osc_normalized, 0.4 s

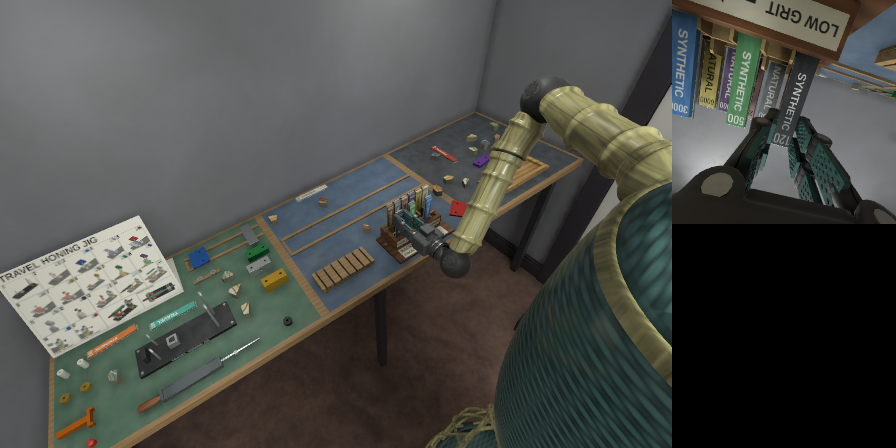R 682 -229 151, 99 -11 -2, 11 99 0, 24. Base. Camera 135 365 954, 60 -37 -71, -61 -78 -11

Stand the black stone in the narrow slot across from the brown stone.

[0.004, -0.002, -0.014, 0.002, 0.006, 0.000, 0.31, 0.000, 0.000, 0.000]
